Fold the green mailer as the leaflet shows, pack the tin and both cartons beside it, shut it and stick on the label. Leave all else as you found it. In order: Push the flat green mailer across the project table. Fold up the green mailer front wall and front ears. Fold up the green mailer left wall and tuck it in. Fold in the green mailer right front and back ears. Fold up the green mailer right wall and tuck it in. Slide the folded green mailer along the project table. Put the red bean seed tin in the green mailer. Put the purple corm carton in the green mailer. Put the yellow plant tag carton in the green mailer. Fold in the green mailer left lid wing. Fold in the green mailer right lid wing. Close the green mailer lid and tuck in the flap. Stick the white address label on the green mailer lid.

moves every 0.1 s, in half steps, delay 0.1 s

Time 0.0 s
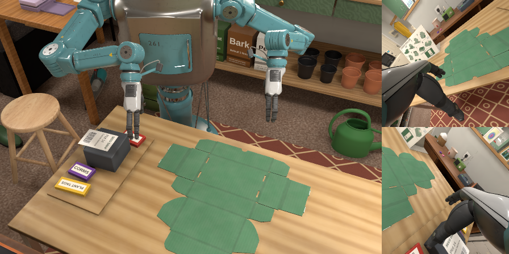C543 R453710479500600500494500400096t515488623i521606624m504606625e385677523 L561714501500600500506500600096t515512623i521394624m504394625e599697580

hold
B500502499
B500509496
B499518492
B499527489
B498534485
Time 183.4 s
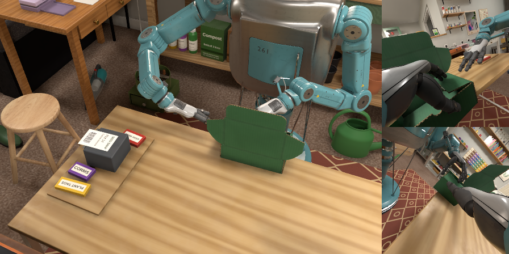C543 R496748507526596491590473466028t555604574i526641600m504653602e460703587 L545733499441580501556540572075t516498625i521408625m504408625e650735538

R531580519487508470500
R546572519488518477500 Lm500502500
R534544513492514488500
R514514504497506497500
hold
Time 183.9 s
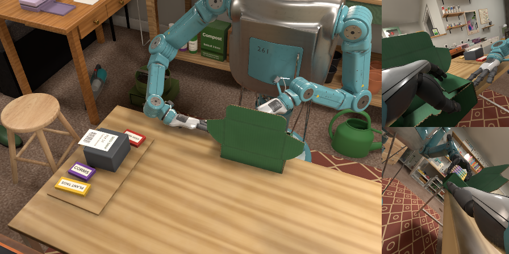C543 R504764511544587479579452463028t555604574i526641600m504653602e467712593 L545733499441580501556540572075t516498625i521408625m504408625e650735538

hold
hold
hold
R506500492500498500500 L499504497503496497500
R514500484 L498508495507492494500
R512500483500498500500 L499510493514492489500
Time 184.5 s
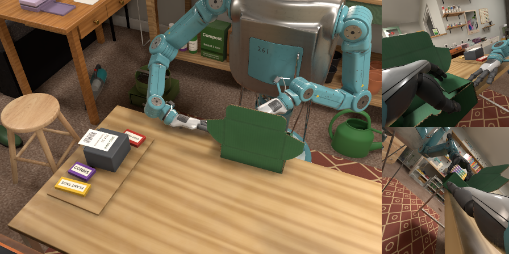C543 R505763510544588480580452464028t555604574i526641600m504653602e468713592 L545733499442581502555539574074t516498625i521408625m504409625e648736539

R507500490 L499510493517494486500
L496508494520496485500
R502500496 L496508494520496485500m500500501e473500463
L497510497520498485500e484494449
Rm500499501 L499512497517500486500m500499501e485494456
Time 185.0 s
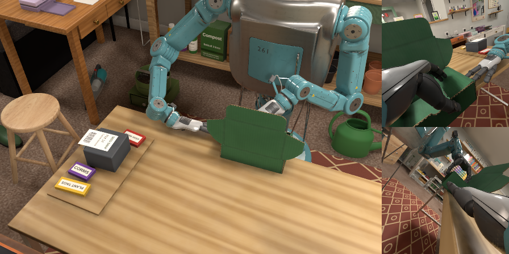C543 R506763508544588480580452464028t555604574i526641600m504653602e468713590 L545736498453587514556517581074t516498625i521408625m504409626e641736532

L496510498517502488500m500499500e480496467
Rm500499502 L496510500517502488500e483494466
Rm500501500 L498508499512502492500
hold
hold
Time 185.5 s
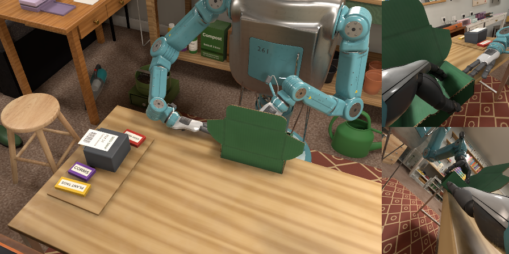C543 R506763508544588480580452464028t555604574i526641600m504653603e468713590 L544738498459588524557504582075t516498625i521408625m505408626e638735525

Rm500501498 Lm499501500
hold
hold
R502500501
hold
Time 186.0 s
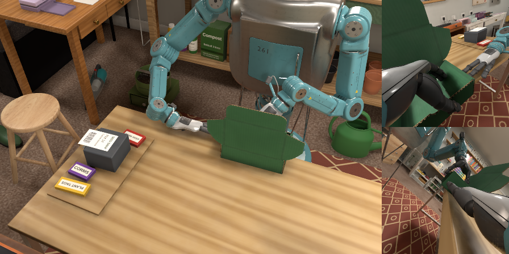C543 R507763508544588480580452464028t555604574i526641600m504653602e468713590 L545738498459588524557504582075t516498625i521408625m504408625e638735525

Lm500501500
Rm500501500
hold
hold
L499508502510504492500
Rm500500499 L499516502520508485500
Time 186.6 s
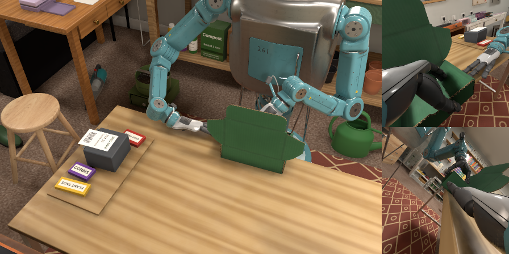C543 R507763508544588480580452464029t555604574i526641600m504654602e468713590 L545739498463588529559498581075t516498625i521407625m504409625e637734524

L497518503523512484500e485488456
Rm500502497 L496518505523514484500m500499500e490482445
Rm500501498 L496514505520516485500i500502500e487482452
Rm500502497 L495512506517516488500
L496508505510512493500
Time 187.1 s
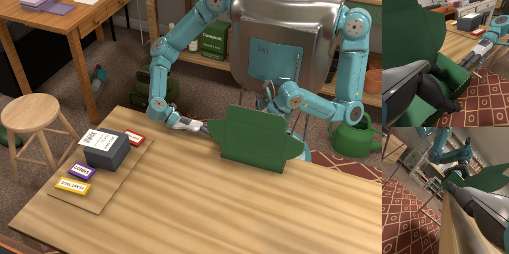C543 R507763508544588480580452464027t555604574i526641600m504651605e468713590 L544743500478585547567478571074t516498625i521409625m504408625e633731514

Rm500503496
Rm500503495 Li501500501
Rm500503495
Rm500503494
Li501499500
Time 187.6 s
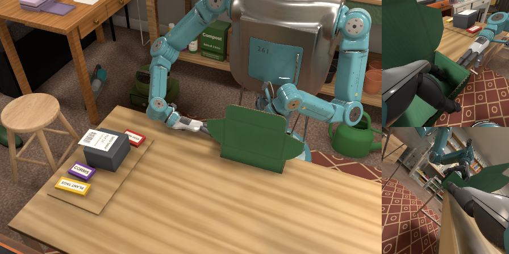C543 R507763508544587480580452464028t555604574i526641600m504652603e468713590 L544743500479585548567477570074t516498625i521409626m504408625e633730513

R501500503m500503494 L499502502500504496500
R504500506m500500496 L500506504502514492500
R505500509m500501496 L502508505501520487500
R504500511m500502496 L503510503502520486500
R502500510m501502498 L498510504501516489500t499500499
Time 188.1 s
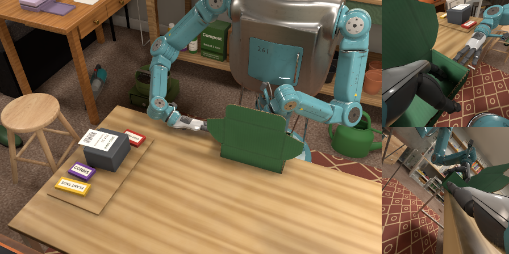C543 R507763510544588480580452464028t555604574i526641600m504653598e468713592 L545744501492586550573471562075t516498625i521409626m504408625e630729509

R506500507m501502500 L496508505i501499499e494492484
R507500503 L490508507501504498500i501498499e499492484
R509500500500500500500m501501501 L485506509503502499500i501497499e495492487
R512502499 L482504511i502495500e490492489
R512502497 L478504514t499499501m500497501e488492488
